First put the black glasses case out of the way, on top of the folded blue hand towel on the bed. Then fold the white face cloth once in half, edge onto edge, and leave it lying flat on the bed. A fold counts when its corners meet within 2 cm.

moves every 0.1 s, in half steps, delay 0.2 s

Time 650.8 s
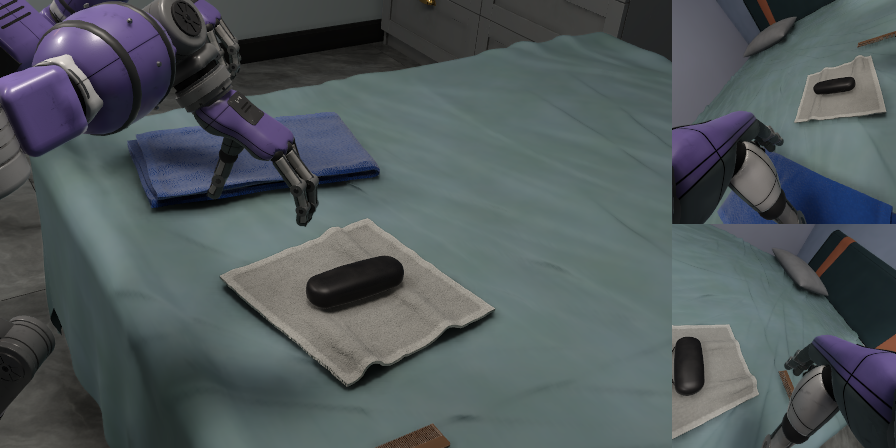C532 R485628467500600500597500475096t515488623i521606624m504606625r487607622e428582404 L449634578500600500403500525096t515512623i521394624m504394625r487393622e376638595

hold
R500506500 L500506500
R503520499e509530497 L503518499e507522497
R503538499e515554495 L503536499e513544494
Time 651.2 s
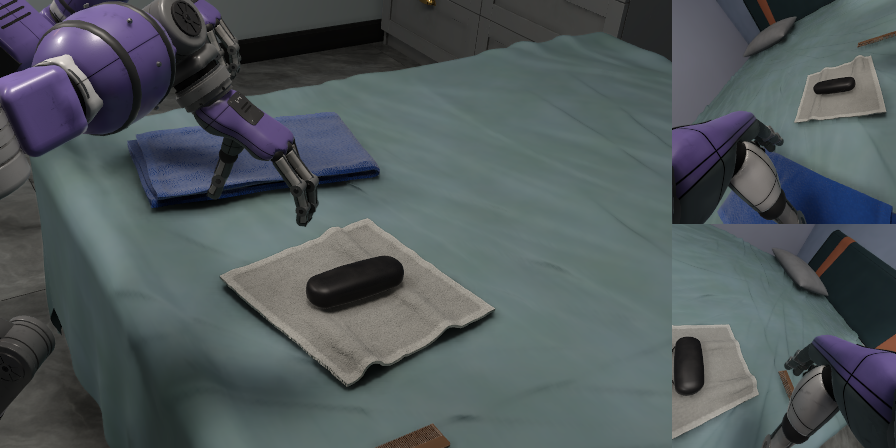C532 R485628467500600500597500475096t515488623i521606624m504606625r487607622e428582404 L449634578500600500403500525096t515512623i521394624m504394625r487393622e376638595

R503554499e519566493 L503550499e514558493
R500556500e519566493 L500556500e508562491
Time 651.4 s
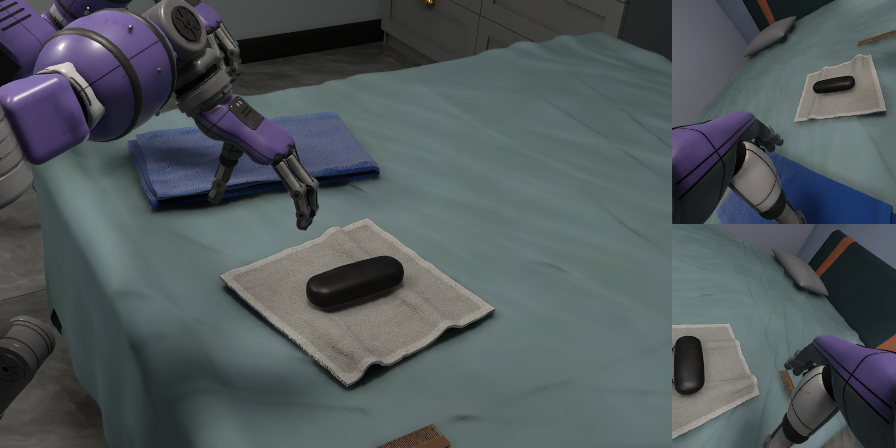C532 R485630467500600500597500475096t515488623i521606624m504606625r487607622e428584404 L449635578500600500403500525096t515512623i521394624m504394625r487393622e376640594

R500552500e516562494 L500554500e507558490
R500546500e515554495 L500546500e507552493
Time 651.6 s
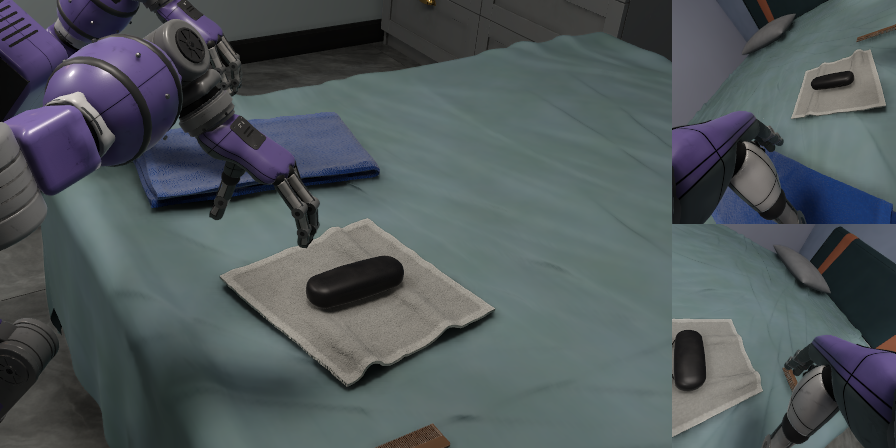C532 R485636466500600500597500475096t515488623i521606624m504606625r487607622e430591403 L449641578500600500403500525096t515512623i521394624m504394625r487393622e377646594

R500538500e512546496 L500540500e508546495
R497538501e512546496 L497540501e506546494
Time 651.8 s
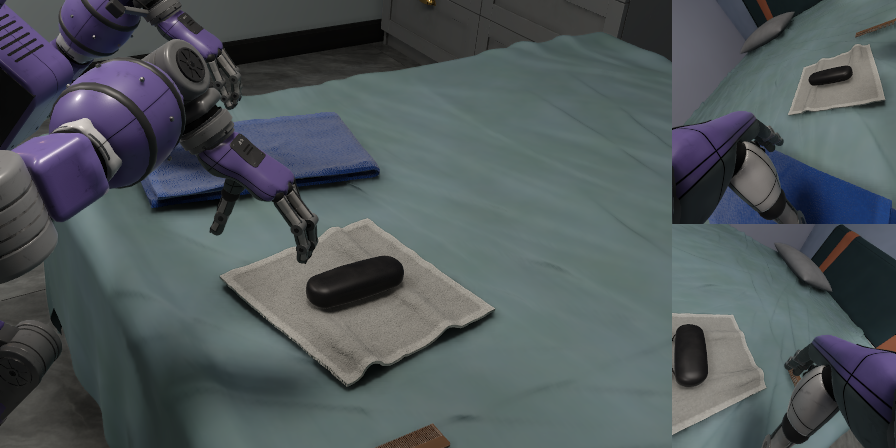C532 R485642466500600500597500475096t515488623i521606624m504606625r487607622e432598403 L449648578500600500403500525096t515512623i521394624m504394625r487393622e377652593

R497542501e512548496 L497544501e503548492
R499536502e511542498 L497536501e503540495
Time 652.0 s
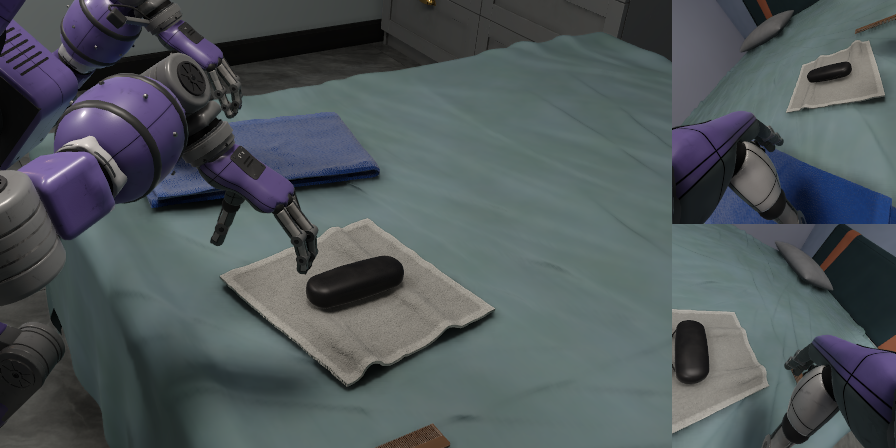C532 R485645466500600500597500475096t515488623i521606624m504606625r487607622e433602402 L449650578500600500403500525096t515512623i521394624m504394625r487393622e378657592

R497524501e508532498 L497524501e502526497
hold
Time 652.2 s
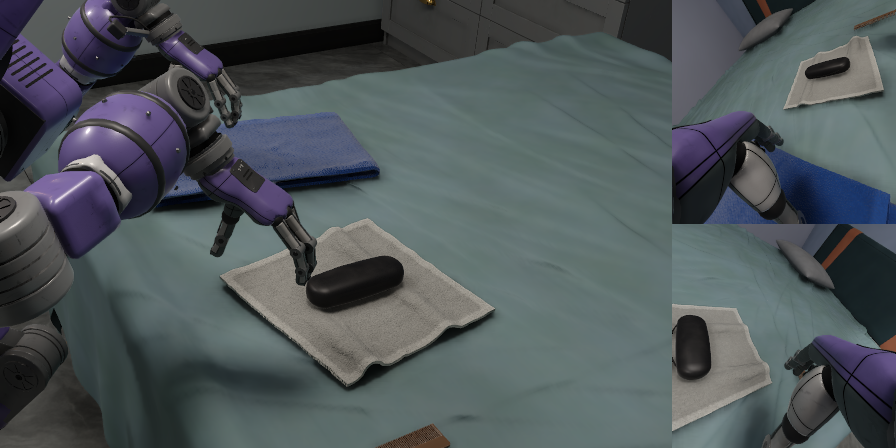C532 R485650467500600500597500475096t515488623i521606624m504606625r487607622e434607402 L449656578500600500403500525096t515512623i521394624m504394625r487393622e378662591

hold
hold
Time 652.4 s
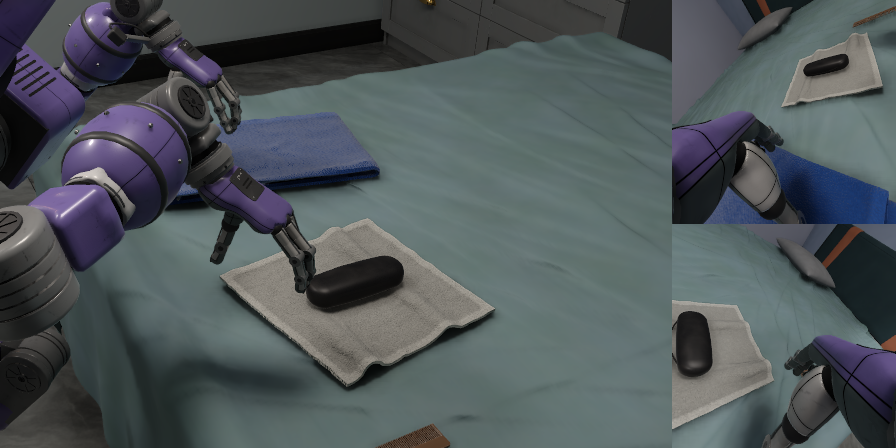C532 R485652467500600500597500475096t515488623i521606624m504606625r487607622e435611402 L449658578500600500403500525096t515512623i521394624m504394625r487393622e379665591

hold
hold
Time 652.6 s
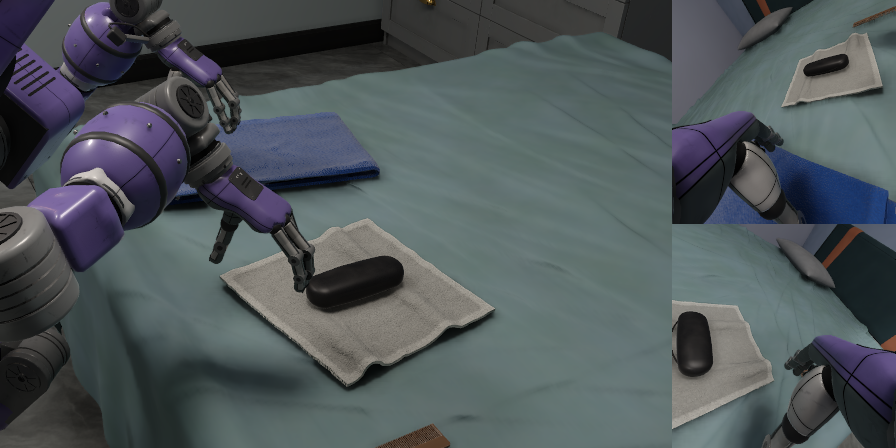C532 R485652467500600500597500475096t515488623i521606624m504606625r487607622e435611402 L449658578500600500403500525096t515512623i521394624m504394625r487393622e379665591

L513496487500504500500t500496501i500505501m500505500r500505500e499486509
L528490471500510500500e505468518
L546482451500516500500i500505501m500505500r500505500e530450524
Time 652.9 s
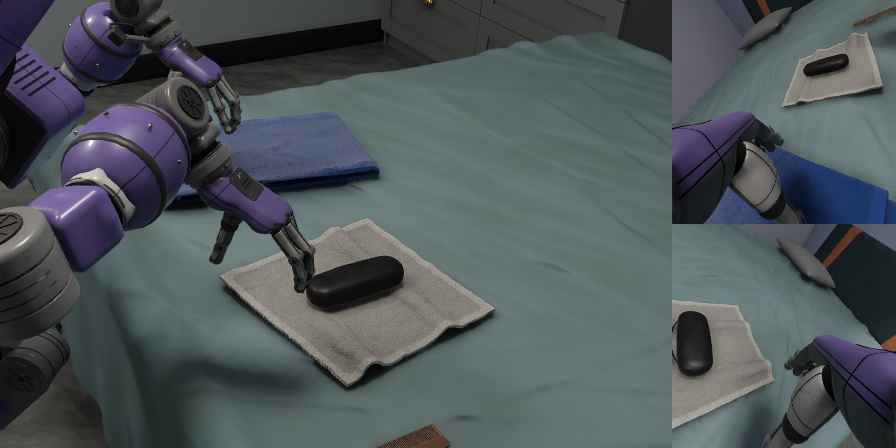C532 R485652467500600500597500475096t515488623i521606624m504606625r487607622e435611402 L449658578500600500403500525096t515512623i521394624m504394625r487393622e379665591

L555478438500518500500t500494500i500505500m500505500r500505500
L561478432500520500500t500495501i500502500m500501500
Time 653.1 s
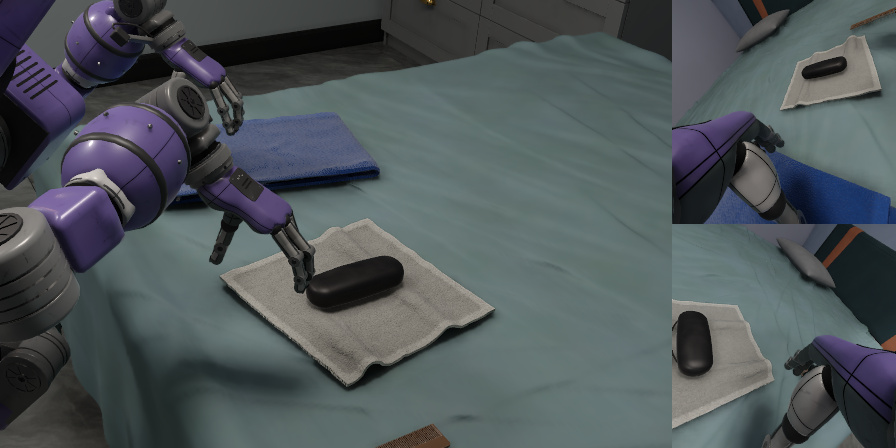C532 R485652467500600500597500475096t515488623i521606624m504606625r487607622e435612402 L451657576500600500404500528096t515509624i521399625m504397625r488397622e379662593

L560478434500520500500t500484502i500508501m500504500r500503500
L548482448498516499500t500497500i500501500m500501500
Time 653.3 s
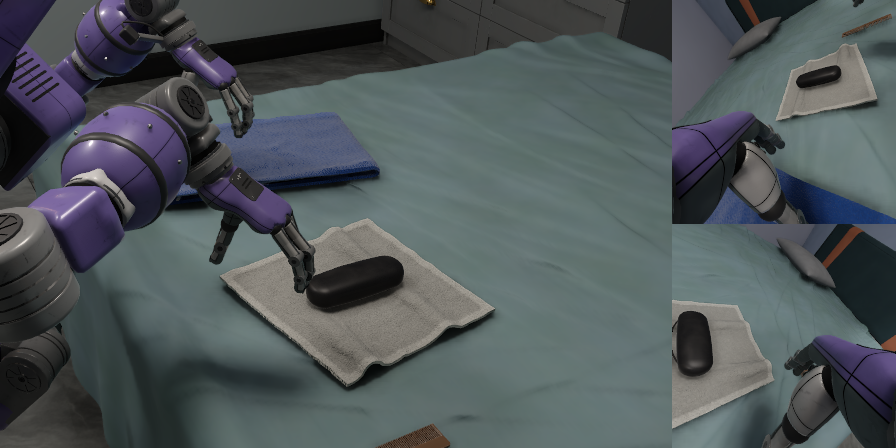C532 R485652467500600500597500475096t515488623i521606624m504606625r487607622e435612402 L457655570500600500406500534092t515507624i521401626m504400625r488399622e384657595

L533486464498512499500t500488501i500507501m500504500r500501500
L516494482t500506499i500497499m500501500
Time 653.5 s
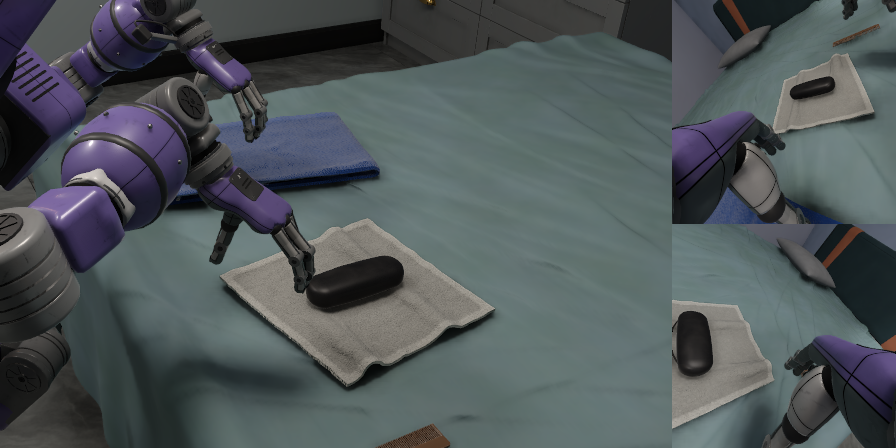C532 R485652467500600500597500475096t515488623i521606624m504606625r487607622e435612402 L463652563499600501409499541085t515502625i521403626m504401625r488402622e391651597

L506498494t500506499
hold
